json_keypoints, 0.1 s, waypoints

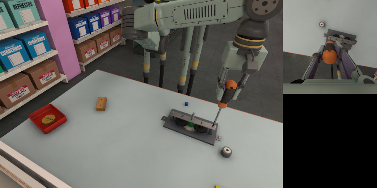R 533 428 209, 0 0 -100, 35 -94 0, 29. Base. Camera 1002 440 520, -64 -45 -63, -57 82 0
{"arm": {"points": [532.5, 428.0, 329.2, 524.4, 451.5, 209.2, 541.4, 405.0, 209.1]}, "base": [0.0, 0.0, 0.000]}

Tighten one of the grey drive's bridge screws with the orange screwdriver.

{"arm": {"points": [533.3, 427.1, 328.1, 535.8, 437.0, 208.2, 531.9, 417.4, 208.1]}, "base": [0.2, -0.2, 0.000]}
